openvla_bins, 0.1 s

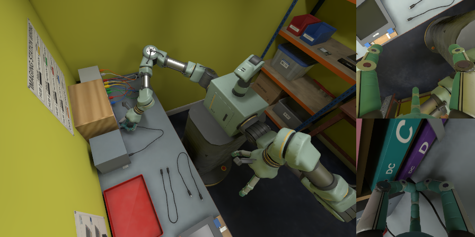R -328 53 994, -65 64 42, 62 12 77, 1, tips 0 -7 131, 8 4 134, -9 4 134. L 264 202 605, -9 56 82, -49 -74 45, 142, tips 0 82 147, 71 -41 147, -71 -41 147. Base. Camera 1714, 9 -56 -82

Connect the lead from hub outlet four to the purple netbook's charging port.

127 129 127 128 128 128 0 128 128 128 128 128 128 128 128 128 128 128 128 128 128 128 255 128 128 128 128 128 128 128 128 128 128 128 128
